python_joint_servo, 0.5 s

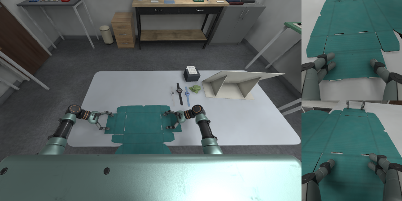R joints 0 10 84 64 -89 -14, 398 -120 21, -3 80 -60, 99 10 9, 80, tips 0 -50 146, 12 48 147, -12 46 147. L joints -1 34 76 80 -87 -20, 393 306 22, 0 -71 -70, -99 8 -8, 82, tips 0 52 145, 12 -47 147, -12 -46 146. Torso joints 743. Base. Head 0 57. Camera 116 -2 741, 54 0 -84, 0 -100 0
right.servo_j([-0.009, 0.181, 1.460, 1.111, -1.546, -0.238])
right.gripper.move(0.080)
right.move_thumb(0.000, -0.050, 0.146)
right.move_index(0.012, 0.048, 0.147)
right.move_middle(-0.012, 0.046, 0.147)
left.servo_j([-0.013, 0.589, 1.329, 1.391, -1.517, -0.357])
left.gripper.move(0.082)
left.move_thumb(0.000, 0.052, 0.145)
left.move_index(0.012, -0.047, 0.147)
left.move_middle(-0.012, -0.046, 0.146)
torso.move(0.743)
base.move(0.000, 0.000, 0.000)
head.move(-0.001, 1.001)

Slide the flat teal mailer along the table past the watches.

right.servo_j([0.140, 0.033, 1.291, 0.958, -1.523, -0.240])
right.move_thumb(0.000, -0.048, 0.146)
right.move_middle(-0.012, 0.049, 0.147)
left.servo_j([0.249, 0.579, 0.947, 1.314, -1.603, -0.543])
left.gripper.move(0.066)
left.move_thumb(0.000, 0.047, 0.146)
left.move_index(0.012, -0.048, 0.147)
left.move_middle(-0.012, -0.048, 0.148)
torso.move(0.742)
